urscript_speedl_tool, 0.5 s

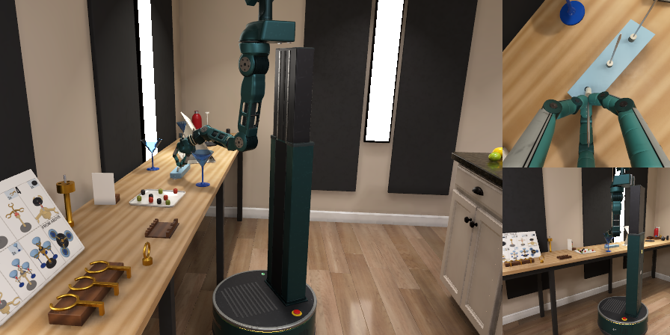R -369 518 2021, -39 87 30, 92 36 14, 0, tips 0 -6 152, 11 6 151, -5 3 152. Base. Camera 593, 0 25 97, 100 -1 0

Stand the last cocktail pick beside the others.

speedl(in_tool([0.000, 0.001, 0.012, -0.17, -0.14, 0.00]), a=5)
rq_move(255)
set_thumb([0.000, 0.000, 0.000])
set_index([0.000, 0.000, -0.002])
set_middle([0.000, 0.000, 0.000])
set_base([0.000, 0.000, 0.000])
